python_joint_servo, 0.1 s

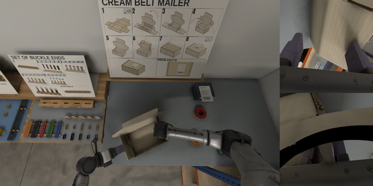R joints 17 33 -77 103 18 -87 57, 268 -161 31, 6 -22 -97, 27 -94 23, 23. L joints -38 14 -7 119 57 -61 11, 186 123 114, 21 -75 -63, 17 -61 78, 80. Torso joints 584. Base. Head -8 69. Camera 216 -8 887, 36 -5 -93, -14 -99 0
right.servo_j([0.304, 0.571, -1.343, 1.794, 0.306, -1.510, 0.987])
right.gripper.move(0.023)
left.servo_j([-0.658, 0.243, -0.128, 2.072, 1.000, -1.060, 0.186])
left.gripper.move(0.080)
torso.move(0.584)
base.move(0.000, 0.000, 0.000)
head.move(-0.140, 1.200)

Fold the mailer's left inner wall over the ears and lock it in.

right.servo_j([0.299, 0.563, -1.349, 1.768, 0.295, -1.493, 0.989])
left.servo_j([-0.626, 0.191, -0.180, 2.068, 0.907, -1.066, 0.231])
